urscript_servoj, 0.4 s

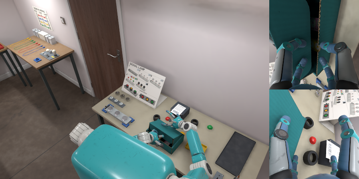R joints 45 12 -34 62 75 -42 40, 595 30 126, 37 80 -47, 92 -40 5, 126, tips 0 -71 124, 72 0 123, 0 73 123, -72 0 124. L joints 19 7 -48 114 -13 -88 89, 423 42 100, 68 -10 -72, -61 -61 -50, 47, tips 0 27 123, 32 0 124, 0 -33 124, -27 0 123. Torso joints 517. Base. Camera -286 -325 1237, 61 46 -65, 55 -83 -7
servoj([0.7901, 0.2037, -0.5931, 1.0900, 1.3124, -0.7339, 0.6912]) # right
rq_move(0) # right
set_thumb([0.000, -0.071, 0.124]) # right
set_index([0.072, 0.000, 0.123]) # right
set_middle([0.000, 0.073, 0.123]) # right
set_ring([-0.072, 0.000, 0.124]) # right
servoj([0.3231, 0.1281, -0.8428, 1.9838, -0.2306, -1.5427, 1.5611]) # left
rq_move(161) # left
set_thumb([0.000, 0.027, 0.123]) # left
set_index([0.032, 0.000, 0.124]) # left
set_middle([0.000, -0.033, 0.124]) # left
set_ring([-0.027, 0.000, 0.123]) # left
set_torso([0.517])
set_base([0.000, 0.000, 0.0000])

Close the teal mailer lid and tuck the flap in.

servoj([0.7828, 0.1988, -0.6184, 1.0919, 1.3042, -0.7175, 0.5805]) # right
rq_move(1) # right
set_thumb([0.000, -0.077, 0.121]) # right
set_index([0.073, 0.000, 0.123]) # right
set_ring([-0.073, 0.000, 0.124]) # right
servoj([0.3080, 0.1295, -0.8402, 1.9675, -0.2186, -1.5278, 1.5599]) # left
rq_move(171) # left
set_index([0.030, 0.000, 0.124]) # left
set_middle([0.000, -0.028, 0.123]) # left
set_base([0.000, 0.000, -0.0002])
